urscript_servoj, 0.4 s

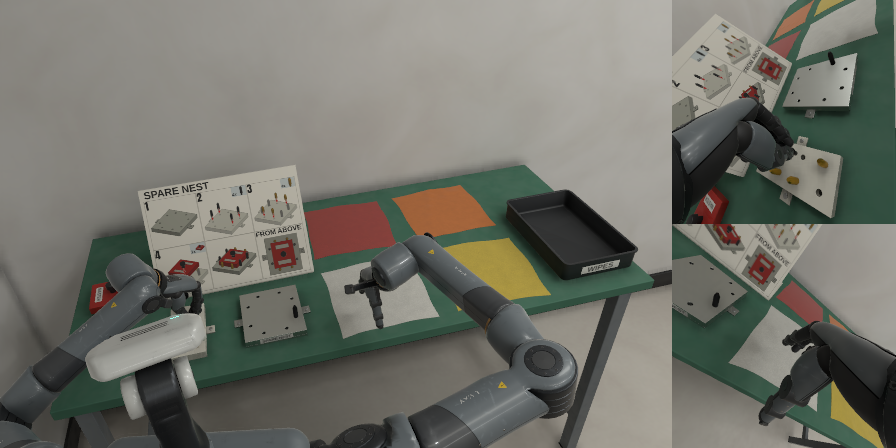R joints 64 92 -58 104 -94 56 -157, 571 -265 921, 0 0 -100, 99 17 0, 96, tips 17 -13 122, 29 106 123, 6 107 125, -18 107 121. L joints 41 57 -28 116 63 -77 20, 591 165 905, 0 0 -100, -84 54 0, 0, tips 17 -39 123, 24 -52 124, 6 -58 124, -14 -42 56. Torso joints 519. Base. Camera -315 -205 1778, 82 1 -58, -3 -100 -6
servoj([1.1107, 1.6019, -1.0059, 1.8210, -1.6323, 0.9699, -2.7381]) # right
rq_move(0) # right
set_thumb([0.017, -0.013, 0.122]) # right
set_index([0.029, 0.106, 0.123]) # right
set_middle([0.006, 0.107, 0.125]) # right
set_ring([-0.018, 0.107, 0.121]) # right
servoj([0.7138, 0.9959, -0.4852, 2.0316, 1.1062, -1.3458, 0.3448]) # left
rq_move(255) # left
set_thumb([0.017, -0.039, 0.123]) # left
set_index([0.024, -0.052, 0.124]) # left
set_middle([0.006, -0.058, 0.124]) # left
set_ring([-0.014, -0.042, 0.056]) # left
set_torso([0.519])
set_base([0.000, 0.000, 0.0000])

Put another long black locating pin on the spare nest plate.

servoj([0.8236, 0.9440, -0.5179, 1.9828, 1.1118, -1.3995, 0.3765]) # left
set_thumb([0.019, -0.055, 0.116]) # left
set_index([0.023, -0.045, 0.121]) # left
set_middle([0.006, -0.048, 0.119]) # left
set_ring([-0.013, -0.042, 0.056]) # left
